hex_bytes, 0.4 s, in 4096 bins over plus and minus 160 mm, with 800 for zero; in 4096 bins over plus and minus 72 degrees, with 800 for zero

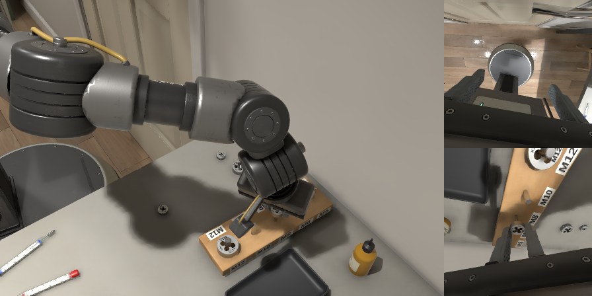R 100 664 452, 15 94 30, -89 0 45, 23. L -323 396 999, 0 100 0, 43 0 -90, 110. Camera 730, 0 75 66, 100 0 0

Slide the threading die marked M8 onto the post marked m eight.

8588058E5800800800FFD800800800800800800000
